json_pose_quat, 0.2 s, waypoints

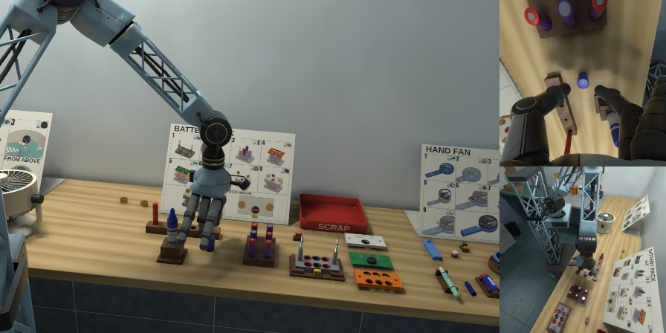R 333 -549 79, 1 0 -100, -83 55 -1, 43, tips 0 -34 176, 30 125 156, 0 32 178, -30 124 157. Camera -703 -319 654, 89 -29 -35, -28 -96 6
{"arm": {"position": [0.333, -0.549, 0.079], "rotation": [0.003, -0.472, 0.882, -0.002], "gripper": 0.043, "thumb": [0.000, -0.034, 0.176], "index": [0.030, 0.125, 0.156], "middle": [0.000, 0.032, 0.178], "ring": [-0.030, 0.124, 0.157]}}

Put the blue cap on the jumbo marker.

{"arm": {"position": [0.333, -0.548, 0.068], "gripper": 0.042, "thumb": [0.000, -0.033, 0.175], "index": [0.030, 0.124, 0.157], "middle": [0.000, 0.030, 0.178]}}
